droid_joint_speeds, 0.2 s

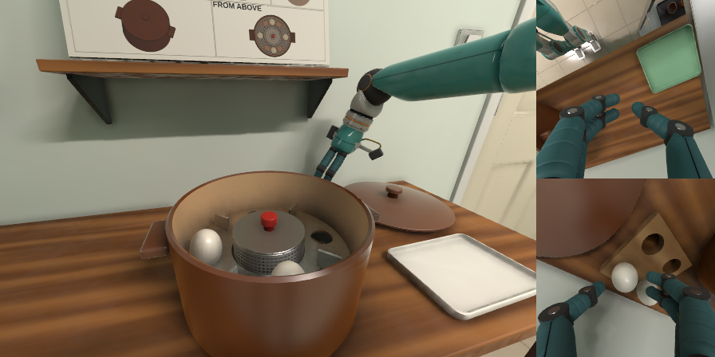R joints 76 45 -64 40 99 -69 -128, 651 -285 66, 18 30 -94, -70 71 10, 56, tips 0 -37 145, 12 36 147, -12 36 147. L joints 72 87 -55 117 -81 91 110, 389 322 207, 0 -1 -100, 47 88 -1, 16, tips 0 17 146, 12 -16 147, -12 -16 146. Torso joints 482. Base. Head -14 22. Camera 198 -23 275, 90 -23 -37, -24 -97 0

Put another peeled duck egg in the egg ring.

[-0.07, -0.22, 0.02, -0.29, -0.04, 0.12, -0.16, 0.55, 0.000, 0.000, 0.000, 0.000, 0.000, 0.000, 0.000, 0.000, 0.000, 0.00, 0.00, 0.00, 0.00, 0.00, 0.00, 0.00, 0.88, 0.000, 0.000, 0.000, 0.000, 0.000, 0.000, 0.000, 0.000, 0.000, 0.000, 0.000, 0.000, 0.00, 0.00, 0.00]
